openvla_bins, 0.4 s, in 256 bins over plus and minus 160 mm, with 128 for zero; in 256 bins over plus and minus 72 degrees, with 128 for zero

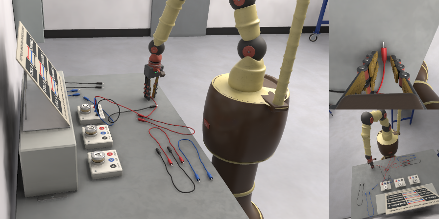R -75 -80 2011, -13 84 53, 81 -22 54, 30. Base. Camera 1736, 8 -88 -48

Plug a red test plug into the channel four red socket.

128 128 128 128 128 128 0 128 128 128
